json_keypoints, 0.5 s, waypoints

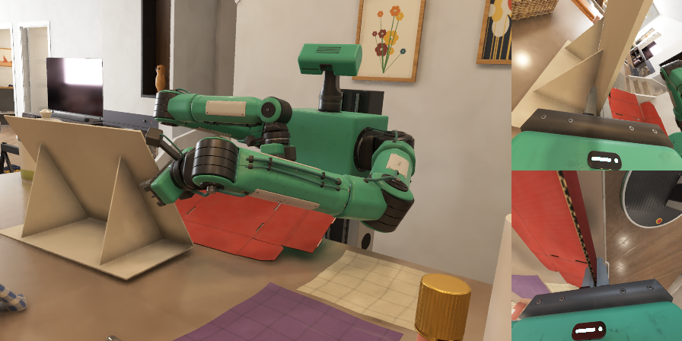R 407 118 1016, 9 25 -96, -96 -25 -15, 2. L 777 89 1077, 3 -93 -36, -83 -22 51, 3. Base. Camera 1220 814 1286, -70 -68 -20, -70 71 6
{"right": {"points": [396.3, 87.5, 1132.0, 417.3, 120.3, 1017.9, 395.8, 114.7, 1014.6]}, "left": {"points": [773.8, 200.7, 1120.3, 767.9, 86.2, 1083.3, 786.9, 91.2, 1071.6]}, "base": [0.0, 0.0, 0.000]}

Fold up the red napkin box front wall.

{"right": {"points": [396.5, 87.3, 1132.0, 416.0, 120.0, 1017.7, 396.8, 115.0, 1014.8]}, "left": {"points": [772.2, 200.2, 1118.4, 766.8, 86.0, 1080.4, 783.4, 90.4, 1070.1]}, "base": [0.1, -0.1, 0.000]}
